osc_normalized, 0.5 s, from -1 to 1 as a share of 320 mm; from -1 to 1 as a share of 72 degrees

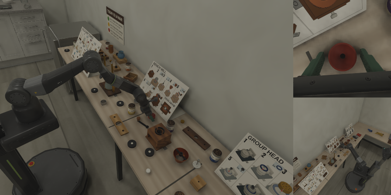R 723 -409 20, 37 -23 -90, -53 -85 0, 76. Base. Camera 3 -1037 982, 55 54 -64, 73 -68 7

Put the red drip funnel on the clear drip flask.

[-0.001, 0.000, -0.001, 0.001, 0.002, 0.000, -0.24, 0.000, 0.000, 0.000]
